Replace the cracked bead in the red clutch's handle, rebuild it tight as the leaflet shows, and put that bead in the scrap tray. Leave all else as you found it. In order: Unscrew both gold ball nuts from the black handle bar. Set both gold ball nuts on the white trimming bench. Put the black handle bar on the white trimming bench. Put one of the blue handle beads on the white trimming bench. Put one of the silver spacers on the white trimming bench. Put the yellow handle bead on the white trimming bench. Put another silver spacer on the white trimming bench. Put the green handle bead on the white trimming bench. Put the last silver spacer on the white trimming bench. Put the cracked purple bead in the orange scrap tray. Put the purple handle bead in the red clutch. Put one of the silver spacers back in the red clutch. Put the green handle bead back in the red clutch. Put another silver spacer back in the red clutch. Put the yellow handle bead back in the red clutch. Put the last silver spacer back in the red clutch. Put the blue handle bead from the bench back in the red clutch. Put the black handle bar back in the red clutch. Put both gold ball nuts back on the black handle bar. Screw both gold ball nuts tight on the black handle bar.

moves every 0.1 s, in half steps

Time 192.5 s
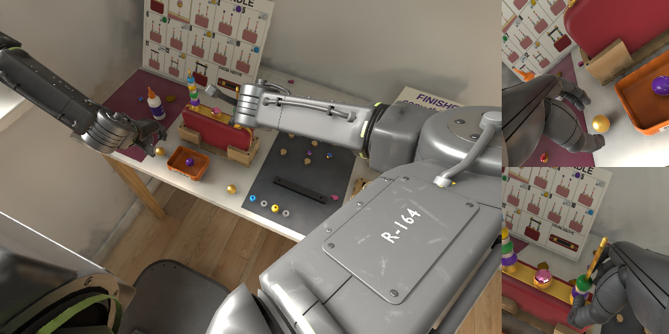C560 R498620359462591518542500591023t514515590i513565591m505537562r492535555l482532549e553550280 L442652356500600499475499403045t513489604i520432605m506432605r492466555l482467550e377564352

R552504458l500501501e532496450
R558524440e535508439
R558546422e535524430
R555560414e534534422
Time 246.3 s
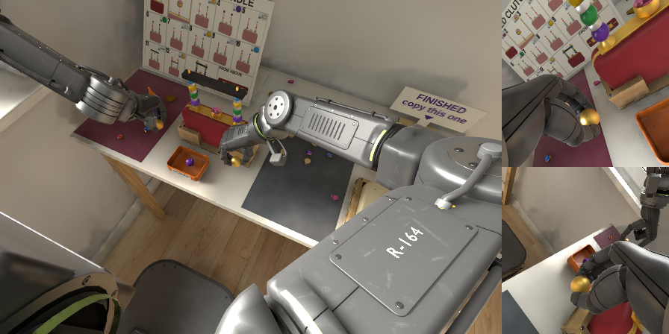C560 R498631334500600500401500512016t513524604i521553606m505551605r492534548l482534543e555554277 L446633362500600499476499403016t513476604i520446605m505447605r492466549l482466544e375552353

R519368542498492501500l500501499e497444511 L529378539e498428501
R519368542498492501500r500501499e492446514 L532378537501498502500e505432502
R515372547500492500500e487450521 L541382532e522432502
R509376554500492500500e475454532 L553384526500498500500r500499499l500499499e542420502
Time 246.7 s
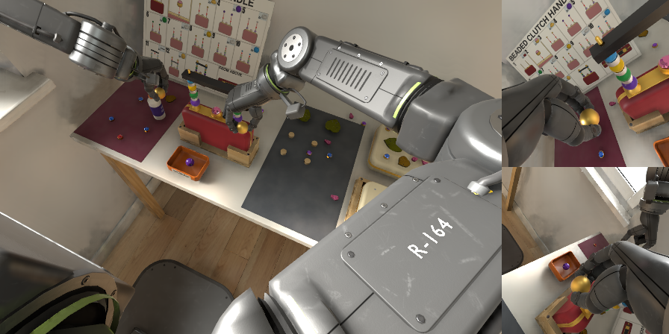C560 R501608342500600500400500507016t513524604i521553605m504551605r492535547l482535542e555544278 L452612369500600499477499403016t512476604i520446605m505447605r492466548l482465543e376540354

R497396573500492500500e457464554 L568392515e564408499
R487418587500492500500 L575402507500498500500e578410496
R479454585500492500500 L567428502e571436495
R479482569 L553456500e559456495
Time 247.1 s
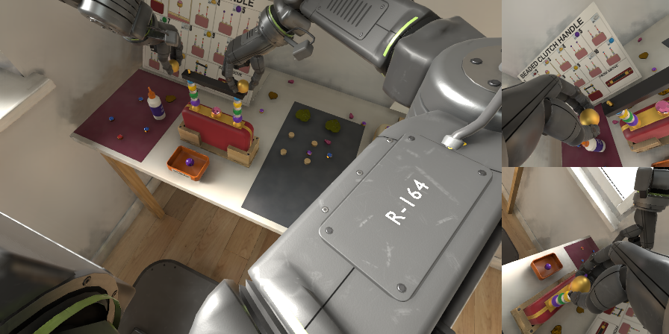C560 R500594354499600500400499503016t513524604i521553605m504551605r492535547l482535542e546539289 L462597371500600499478499403016t512476604i520446605m505447605r492465547l482464543e386526353

R484500541 L531480499e535476497
L514490497502500499500
R497502502
hold
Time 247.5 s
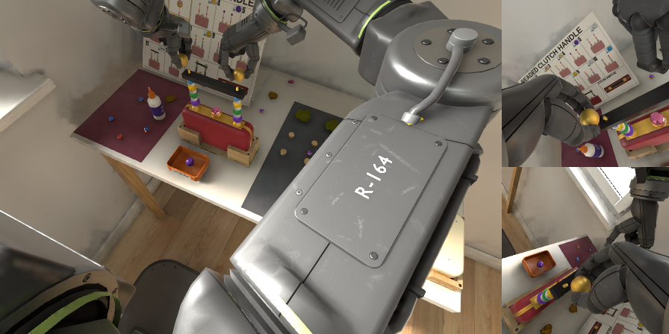C560 R498593361500600500400500501016t513524604i521553605m504551605r492535547l482535542e541540293 L468593371500600499478499402016t512476604i520446605m505447605r492465547l482464542e391522353

hold
hold
hold
R498502492 L506502499
R494506485t502519494m501492497r500501500 L513506499t501481493i499510497m500509496r499499500
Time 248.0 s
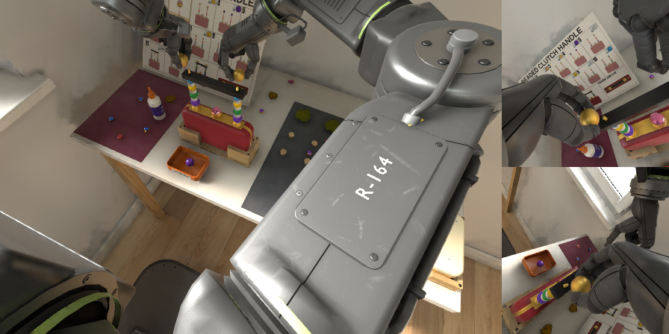C560 R498593361500600500400500502016t513524604i521553605m504551605r492535547l482535542e542540293 L468593371500600500478500402016t512476604i520446605m505447605r492465547l482464542e391522353

R496510484 L515508498t501482494
R497510486t502518494i497489496m500493497 L512510498
R500510491t502517494 L508510498t501483494
R499510494 L503510496i498509497
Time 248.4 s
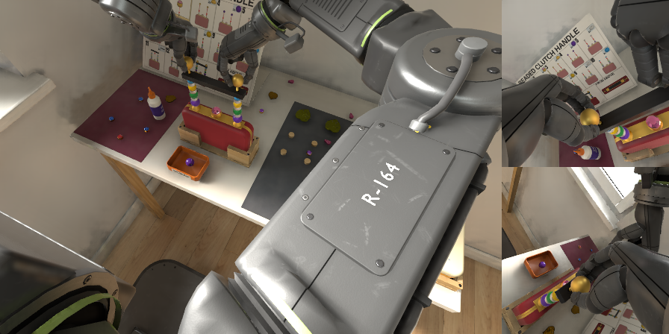C560 R498595359500600500400500502016t513524604i520553605m505552605r492536547l482535542e543541292 L470595371500600500478500402016t512476604i520446605m506447605r491464547l482464542e394524353

R498510497 L499510498
R498510497i498490497 L498510497m499508497
R499510498 L499512498
R501510497500506500500 L499512498500508500500
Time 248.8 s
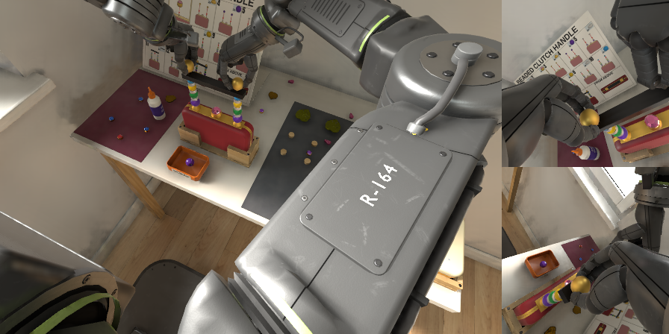C560 R498597359500600500400500502016t513524604i519554606m505551605r492536547l482535542e543542292 L470597371500600500478500402016t512476604i520446605m505447605r491464547l482464542e394525353

R501506497499548498500 L499508498500548500500
R502502495501594497500e542460452 L496502497500594500500e432504497
R500498496502622499500 L495498496500622500500
R499498494503628501500e513396461 L494500497499628498500
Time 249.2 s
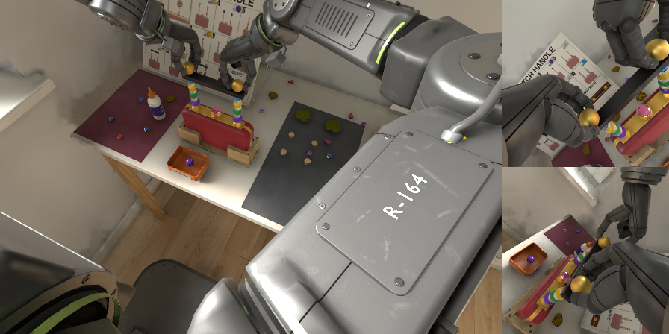C560 R498598359502600499410502543016t513524604i519554606m505552605r492536547l482535542e548537286 L470598371499600499440499420016t512476604i520446605m505447605r491464547l482464542e386526353

R498498497502612503500 L497500499499612498500t502484495
R499498498502588503500t501516495i499489496m500494498e445370503 L497500502500590496500
R497498499501570502500 L498498501500570496500
R499496498500562500500e397384525 L498498501501560497500
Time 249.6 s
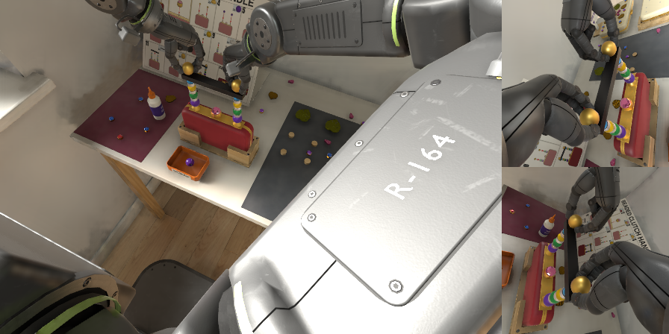C560 R498598359500600500448500586016t512523604i520552605m505551605r492536547l482535542e542515285 L470598371499600500406499467016t513476604i520446605m505447605r491464547l482464542e380526352

R499498494500558500500e423426518 L497498499501558497500
R496500493497570499500e491494505 L497500499500572500500
R497500495500596500500t504515496i499492498m500495498e540558505 L497500499500596500500t499484495
R502498499503622501500t504513497i499493498m500496498e538582523 L500500500500620500500
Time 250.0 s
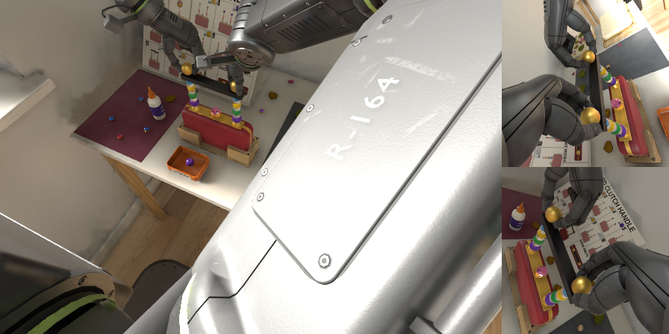C560 R497598358500600498487502599016t510524604i520553605m505552605r492536547l482535542e536509286 L470598371498600501400498508016t515475604i520445605m505448605r491464547l482464542e379535354

R504498503504638500500t505514497i499492498m500494498 L501500502499636498500
R499498503502626499500t505515496i498490497m500493498 L500500500496626497500
R496498500502584499500t504517495 L496498497496586497500
R495498496501542497500m499493497
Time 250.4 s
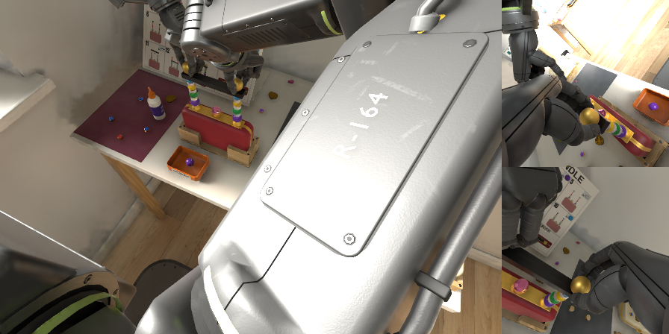C560 R498598359499600500555500584016t512523604i520553605m506552605r492536547l482535542e534517293 L470598372500600500430500571016t513475604i520445605m505447605r491464547l482464542e391545356

R497498495
hold
Rt504513496i499493497m500496498
Rt504510497i499494498m500497499 Lt499487496i499508498m500506498
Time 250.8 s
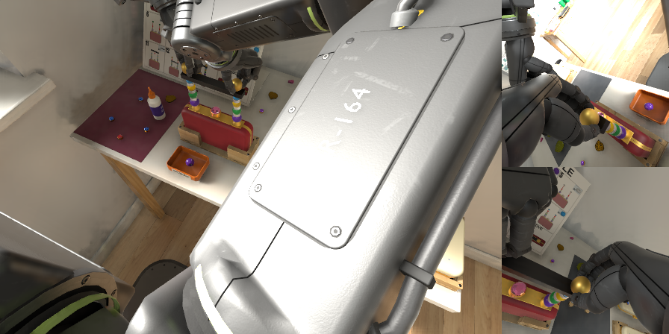C560 R498598359500600500560500580016t512523604i520553605m505551605r492536547l482535542e532517294 L470598372500600500434500575016t513475604i520446605m505447605r491464547l482464542e392545356

Rt501504499i499497499m500499499 Lt500494499i500504499m500503499
R498500497500494500500t499500500i500500501m499500500 L499500498500496500500t500501500i500499500m500499500
R499500498500458500500t500499500i500501500m500501500e524500482 L499500498500458500500
R499500498498412501500t500499500i500501500m500501500 L499500498501412502500t500501500i499498500m500498500
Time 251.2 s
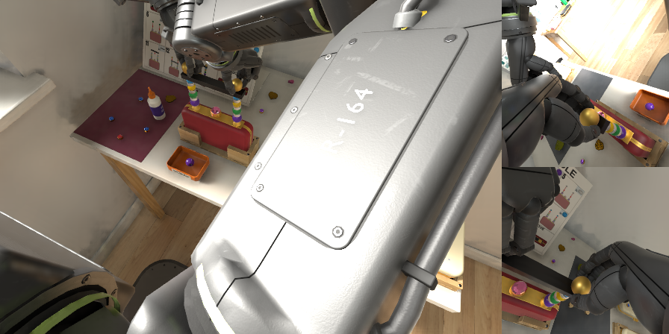C560 R497598359500600500554500584019t511522604i520555606m504553605r492536547l482535542e533517293 L470598372500600500429500571019t512477604i520444605m505446606r491464547l482464542e391545356

R500498496498380501500t500498500i500502499m500502500e575520445 L498500497501378502500t500502500i500498500m500498500e418456488
R501498493500366500500t500496500i500505500m500505500 L497498495502366499500t500505500i500496500m500496500
R502498495501372502500t501493500i500507500m501509500r500500501l500499501 L499496494500372496500t500506500i500494500m500493499r500500501l500501501e460412481
R504498500504384503500t501496500m501509499r500498505l500498504e541534471 L501494493502386495500i499495500r500502505l500501504
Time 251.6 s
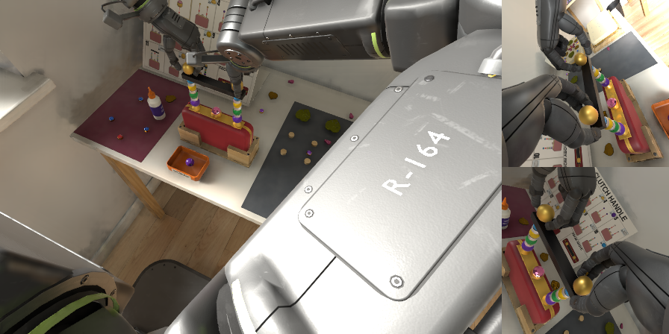C560 R497599358501600497484503599029t512518604i520559606m505558606r492536547l482535543e544519285 L470599372497600500400497504028t512481604i520439605m505441605r491464547l481465543e379535354

R502496503505396504500t501499500m501504500r500499504 L499496494500396496500i500497500m501497500r500501504l500501503e508426486
R502496503504396503500r500498504l501499505 L499498494499396498500i500501500r500501506l501502505
R503498501501388502500m500499500r500499504 L503498496501388497500
R502498499499378503500r500499504l500500503 L503498498502380499500r500501504l500500502
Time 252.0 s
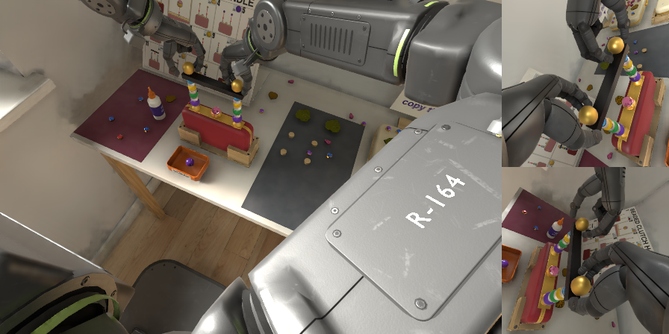C560 R498598359502600499435502576033t513516604i520562605m506563605r492534552l482533547e550532283 L469599371498600499412498452033t512483604i520437605m506438605r491466553l482467547e381525352

R501500497500368504500r500500503 L504496500503368498500l500500501e574498509
R498498497500374504500l500500501 L502496499503374498500l500500501
R496498497500412504500 L501496497504412500500
L500496496503456501500
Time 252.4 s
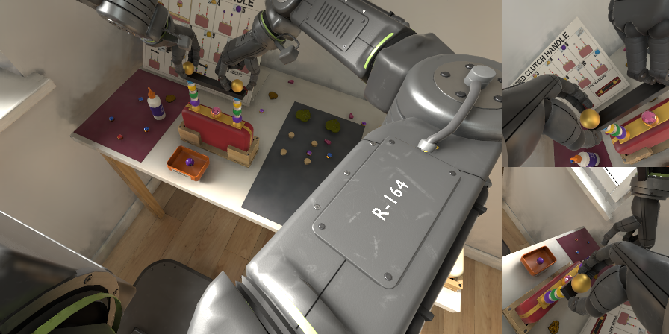C560 R498598359501600500401501513033t513517604i520562605m505562605r492533555l482533550e545545290 L470598371501600499467499406033t512483604i520438605m506438605r491466555l482467549e393525353

R496498497500486500500
hold
L498500497
R499498498500500500500t500501500i500498500m500499500 Lt500499500i500501500m500501500
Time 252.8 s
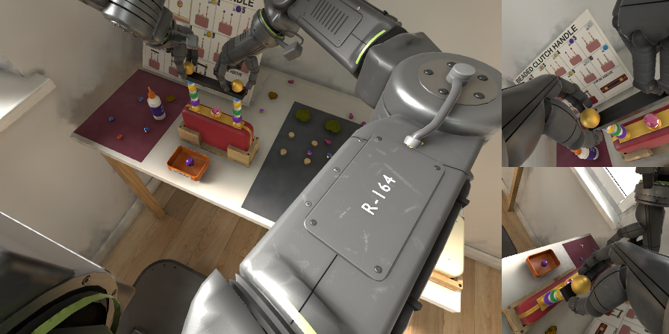C560 R498598359500600500400500501033t513517604i520562605m505562605r492533556l482533550e544546291 L470598371500600500478500402033t512483604i520438605m506438605r491466556l482467550e394525353

R499500498t500505500i500494500m500495500 Lt500495500i500505500m500505500
R498500497500502500500 Lm500505500
Rt500504500i500494500m500495500 L498500497500502500500t500496500i500505500m500505500
R497498495500504500500t500504500m500495500 L498498497500504500500t500496500i500505500m500505500
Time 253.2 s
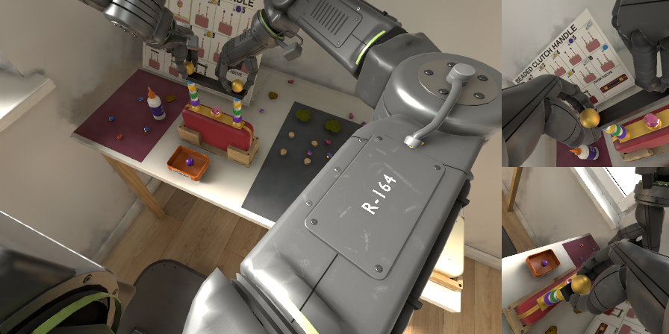C560 R498598359500600500400500502023t513521604i520556606m505557605r492533556l482533550e544546291 L470598371500600500478500402023t512479604i520443605m506443605r491466556l482467550e394525353

R498498497 Lt500496500
Rt500501500m500500499 Lt500498499i500502499m500501499
R499498498500502500500t500506499i499495499m500498499r500500499l500500499 L499500498500502500500t501491497i499504498m499503498r500500498l501500499
R499498498500504500500t501512497i499492498m500495498r500500497l500500498 L499500498500504500500t502485495i499508497m499506497l501500498
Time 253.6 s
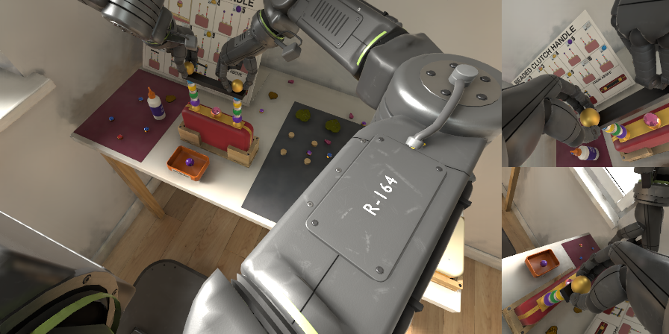C560 R497598359500600500400500503020t513522605i520555606m505555605r492533555l482533550e544546291 L470598371500600500476500403019t513477604i520445605m505446605r491466555l482467549e394525353

R501498497500538500500t501511497i499494498m500496499l501500498e519484480 L499498498500538500500t502485495m499507497r500500497e474498498
R501498497501584497500t501509497l501501498 L498498497500582500500t501485496i499509498m500507498l501500498
R500498496502616499500t501510497i499494498r500500498l501501498e543440446 L496498497500616500500t501489497i499508498m500505498r500500498l501500498e425500493
R497498495503624501500t502511497m500496498r500500498l500500498 L495498496500626500500t501490497r500500498
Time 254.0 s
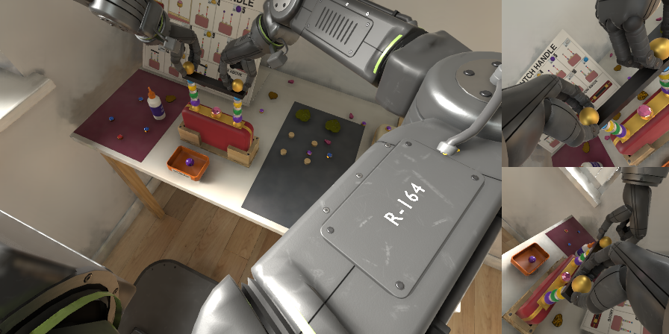C560 R498598359502600499409502541017t512524604i520554605m505554604r492534552l483534547e549541285 L470598371499600499442499418016t513475604i520445605m505447604r491467552l483467547e386525353

R497496495502620503500t502513496i498492497m500495498r500500498l500500498 L496498497499622498500t501488497i499509498m500506498r500500498l500500498
R498496497502608503500t502515495i498491497r500500498l500500498 L500498500500610496500t501486496i498510497m500507498r500500498
R496496497502600503500r500500498e467416507 L499498503500600496500r500500498l500500498
R496498497501600502500r500501498l500500498e479468512 L498498501500600496500r500499498l500499498
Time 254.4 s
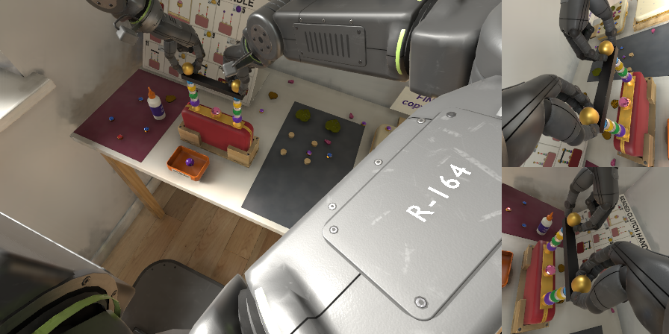C560 R498599358501600499454501589016t512524604i520554605m506553604r492533550l482534545e548524282 L470598371498600500404498473016t513475604i520444605m505447605r492467550l482467545e380527352

R496496497501612502500l500501499 L498498501499612498500r500499498
R498496501503628501500 L499498498499626498500
R499496503502640499500t504514496m499494498r499501499l500501499e443504559 L499498498498638497500t499487496i499511497r500499499l500499499
R498496501502634499500e424490565 L498498497496634497500
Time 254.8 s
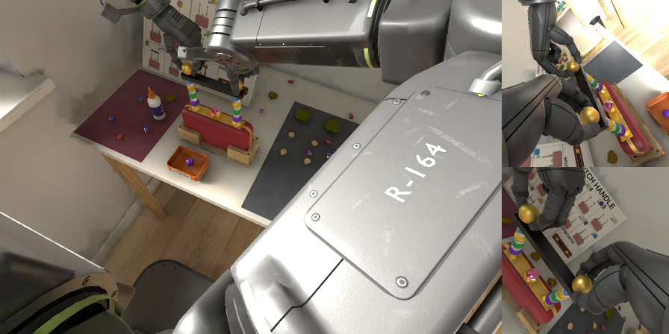C560 R497598358499600499522501597016t512525604i521554605m505554604r492535548l482535543e543524288 L470598372498600501409498542016t514474604i519444605m505447605r492466548l482466543e383541355

R497496499502594499500 L500498496496594497500
L499498494496548497500
R500498496501516497500t502515495m500496498r500501499 L499498494499516498500t500486495i499510497r500499499
Lt500491497i499507498m500504498
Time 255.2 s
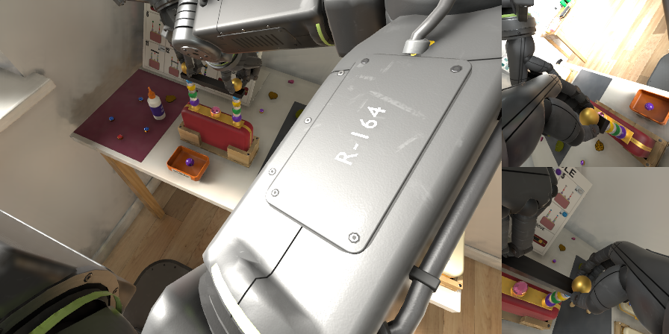C560 R497598359499600500559500581016t512524604i520553605m504553604r491535547l482535543e536522293 L470598372500600500434501575016t512475604i520445605m505447605r492465547l482465543e392545356

Lt500489497
Rt503514496 Lt501488496i499508498m500505498
Rt501507498i499496499m500498499 L499498498t501494498i500504499m500503499
Rt500499500i500501500m500500501 L499498498501498502500t501500500i501500500m500500501
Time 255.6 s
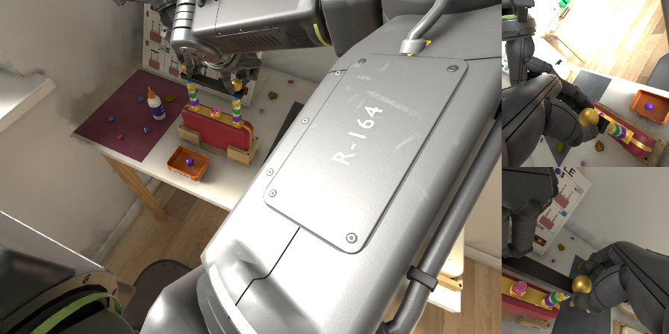C560 R497598359500600500559500581017t512524604i520554605m504553604r491536547l482535543e535522294 L470598372500600500434500575017t511476604i520445605m505446605r492464547l482465542e392545356

R501498497500468500500m500501500 L499498498501468502500t500501500i500499500m500499500
R499498498500422500500t500499500i500502500m500502500e546502463 L498498497501420502500t500502500i500498500m500498500e440478494
R500498496500384500500t500498500i500502500m500502500 L498500497500382500500t500502500i499498500m500498499
R499498494500368500500t500497500i500503500m500503500e559502445 L497498495502366499500t500503500i500497500m500498500e427436483
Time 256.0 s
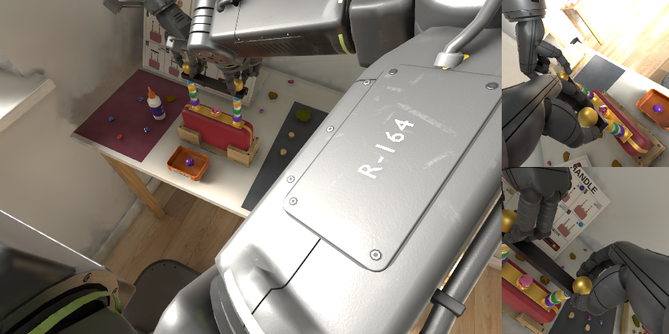C560 R497598359500600499528501596022t512521604i520556605m504556605r491536547l482535543e541522289 L470599372498600501411498546022t511478604i520442605m505443605r492464547l482465542e384542355

R502500495500368500500t500495500i500505500m500506500r500500501l500499501 L499496494501370497500t501505501i500495500m500495500r500500501l500500502
R502498499501380502500i500505500m501506500r500498505l500498504e532514471 L500494496500382496500i500495500m500495500r500502505l500501502
R504496503504390503500r500499504 L500496496500392496500i500497500r500501504l500502505e510420485
R502496503502394503500 L502498495501394497500i500500499l500501503
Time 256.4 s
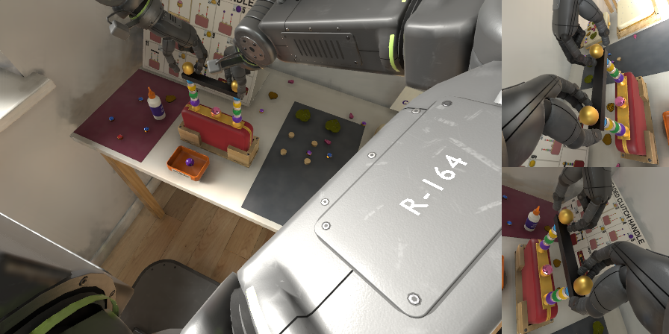C560 R497598358502600498456502590032t512517604i520561605m505562605r492534551l482533546e548524283 L469599372498600500403498475032t512482605i520437605m505438605r492466551l482466545e379528353

R501498502502388503500r500500502l501500504 L502498495501388497500i500501500r500500502
R499498498500378504500 L503496496503380498500l501500501
R501498497500368504500r500500502 L503494498503368498500r500500502e573496508
R498498497500370504500r500500502l500500501 L503496498503372498500r500500502l500500501
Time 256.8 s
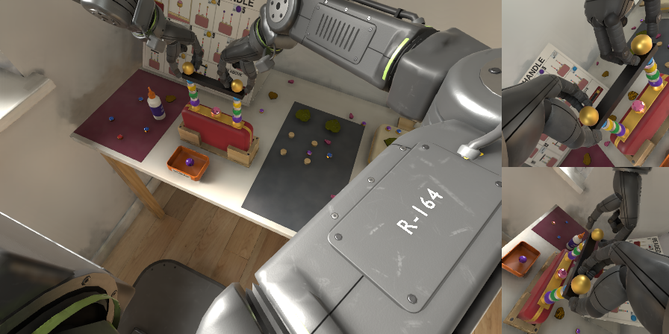C560 R498598359502600499413502550033t512517604i520562605m505562605r492534553l482533549e549541285 L469599371499600499434498425032t512483605i520438605m505438605r492466552l482467547e386525353

R496498497500408504500 L502496499504408500500l500500501
R495498496499452503500r500500502 L501498497503452501500r500500502l500500501
Ll500500501
L497498495l500500501
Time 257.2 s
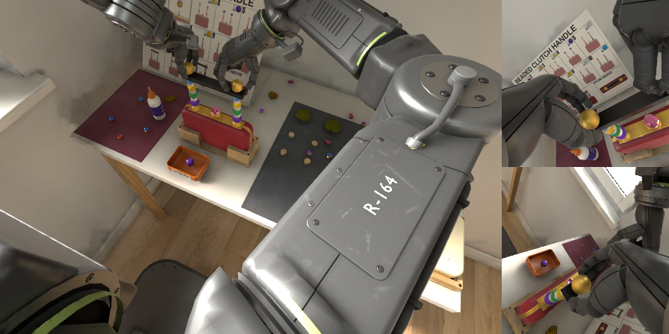C560 R498598359500600500400500502033t512517604i520562605m505562605r492534555l482533550e544546291 L470598371500600500478500403032t512483605i520438605m505438605r492466555l482467548e394524353

Ll500500501
R499500498500500500500
R500500500
Rt500502500i499497500m500498500 Lt500496500i500504500m500503500
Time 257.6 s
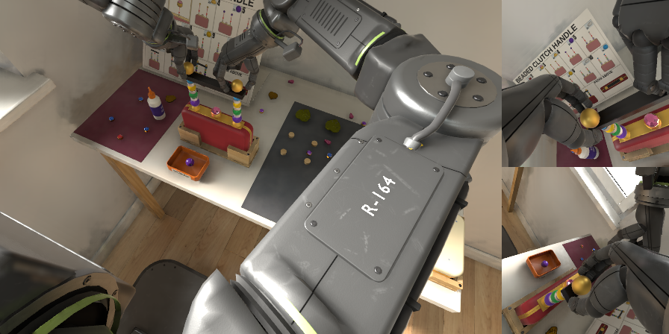C560 R498598359500600500400500501033t512517604i520562605m505562605r492534555l482533550e544547291 L470598371500600500478500402032t512483605i520438605m505438605r492466555l482467549e395524353

Rt500504500i499495500m500496500 Lt500494500i500505500m500505500
R498498497502502499500 L498498497500502500500t500494500i500506500
Rt500504500i500495500m500496500 Lt500495500i500506500m500505500
R499498498500504500500i500496500m500496500 L499498498500504500500t500499500i500501500m501500500
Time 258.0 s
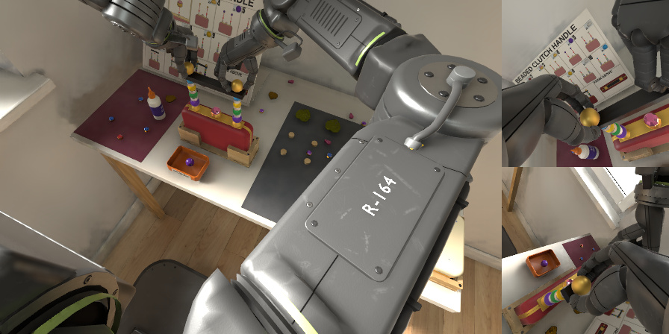C560 R497598359500600500400500502024t512520604i520557605m505558605r492534555l482533550e544546291 L470598371500600500478500403021t512477605i520444606m505443605r492466555l482467550e394524353

Rt500503500m500496500 Lt501495498i500502499m500502499
R499500498500504500500t500503501i501500500 L499500498500504500500t501490497i499504498m500503498r500500497l501500498
R499500498t500499501i500499500m500500501e500494500 Lt501493498i499504499m500502499
R499500498500514500500t501506499i500496499m500498500r500500499 L501498497502514499500t500493499i499505499m500502500
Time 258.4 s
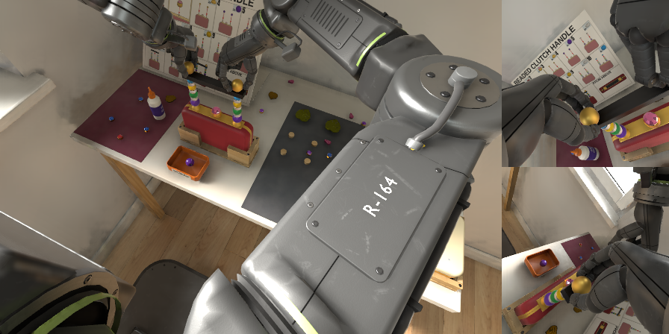C560 R498598359500600500400500504021t512522605i520555605m505555605r492534555l482533550e544546291 L470598371500600500476499403018t513475604i520444605m505445604r492466553l482467548e394524353

R499498498500554500500t501513496i499493498m500495498r500500497l500500498 L499498498500554500500t500492498i499506499m500503500r500500498l500500498e462500498
R498498497500598500500t502517494i499491497m500492496l501500498 L499500498500598500500t500490497i499507498m500504499r500500498
R500498496502622499500e542434447 L496498497500622500500t501489497i499507498r500500498l500500498e424500492
R497496495503624501500t502517495i498490497m499491497r500500498l501501498e516400464 L495500496499626498500t501487496i499508498m500505498r500500498l500499498
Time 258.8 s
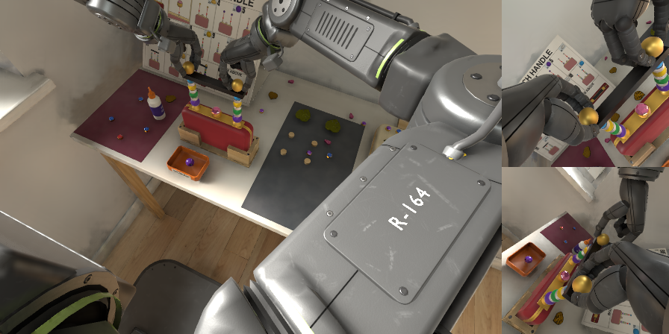C560 R498599359502600499412502547017t512524604i521553605m506554604r492534553l482533548e550540285 L470598371499600499436499423017t512475604i520444605m505445604r492466551l482467546e385524353

R498496497504614503500r500500498e482374487 L496498497499616498500t501486496i499509498m500506498r500500498
R498496497502604503500m499492498r500500498l500500498e463382502 L500498500500604496500t501486495i499510497m500507497r500500498l500499498e471528502
R498496497499596503500t503517495i498491498m500494498r500500498l500500498e470432508 L501498502500596496500i499511497r500499498
R496496497499600503500e488494511 L500498500501600497500
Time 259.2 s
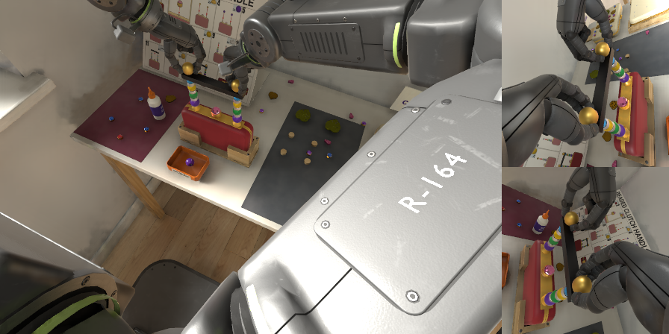C560 R498599359501600499458501591016t511524604i520553605m505553605r492534550l482533546e546521283 L470599371499600500402499478016t512474604i520444605m505445604r492466548l482466544e379527352

R497496499503614501500t503514496i498492498m500494498r500500498l500500498 L500498500499614498500l500499499
R500498500504630500500t503510497i499494498m500496498r500501498 L499498498499630498500
R498496501503642498500t503508498l500501499e436502563 L499498498496640497500r499499499
R497496499502624499500t503507499i499495499m500497499r500501499l500501499e427490561 L498498497495624496500
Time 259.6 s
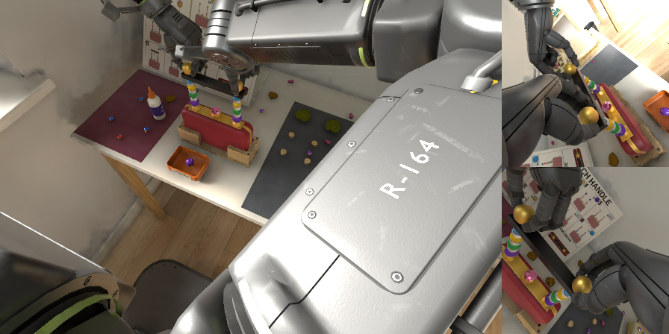C560 R497599359499600499528501596017t512523604i521553605m505553605r492535548l482534544e542524289 L470599372498600501412498548016t513474604i521444605m505445604r492465547l482465543e384542355

R497496499502580499500t503509498i499495498 L500496496496580497500
Rt503511497i498494498m500497499r500501499l500501499
R500498496499512498500t503510498i499495499 Lt501488497i498508498m500505499
Ri499496499 Lt501491498i498507498m500504499
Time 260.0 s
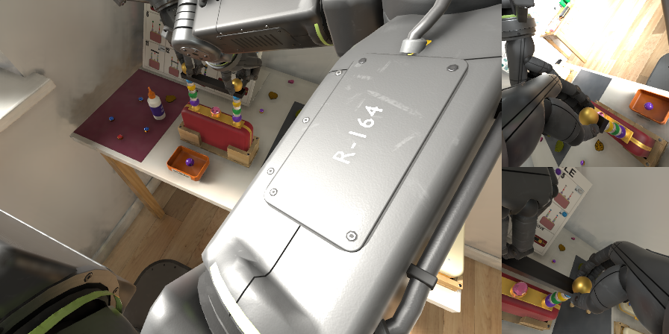C560 R497598359500600500559500581017t512523604i520552605m505553605r492536547l482535543e535522294 L470598372500600500434500575017t512475604i520445605m505446604r491464547l482465543e392545356

R498498497i499495499 Li499506498
Rt502508498 L498498497500500500500t502490497
Rt502506498i499496498m501498499
Rt502505499i499497499m501499500r500500501l500499501
R496498497t502504499i499498499r500499502l501499502
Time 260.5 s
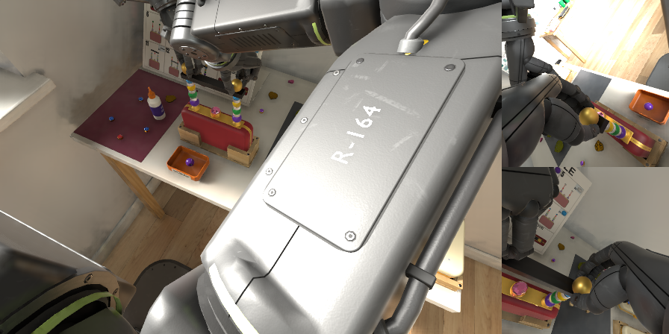C560 R497598359500600500560500580018t512522604i520553605m505554605r492536548l482535543e535522294 L470598372500600500434500575017t512475604i520445605m505446604r491464547l482465543e392545356

Rt503509498i499496499m500497499
Rt503514496i499494498m500494497
Rr499501499l500501499
Rt503514496i499493498
Rt503515496i499492498m499493498r500501498
R499496498t502513497i499494498m499494498r500500499 Lt501492498i499505499m500503499
Rt501505499i499498499m500498499 Lt500497499i500502499m500501499
R499498498500494500500t500499500i500501500m501501500r500500501 L499498498500492500500t500501500i500499500m500499500
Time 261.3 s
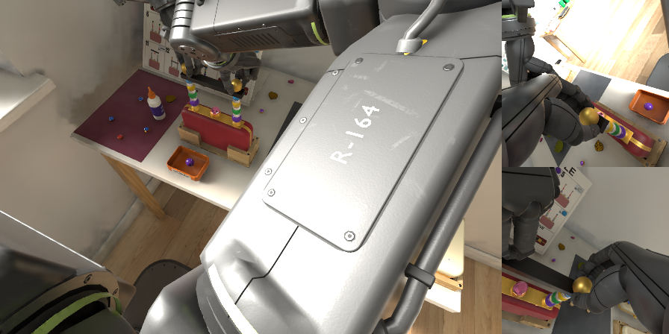C560 R497598359500600499560500580017t512523604i520552605m505554605r491536547l482535543e535522294 L470598371500600500434500575018t512475604i520444605m505445604r491464547l482465543e392545356

R501498497500454500500t500499500i500501500m501502500e503506498 L499498498500454500500t500501500i500499500m500499500e467486498
R501498497500408500500t500498500i500502500m500502500 L499498498503408501500t500502500i500498500m500498500
R502498495500376500500t500498500i500503500m500502500 L498498497503376501500t500502500i500498500m500498500
R502498492501366502500t500495500i500506500m500505500r500499501l500500501 L497498495502366499500t500506500i500495500m500496500r500500501l500500501e437428482
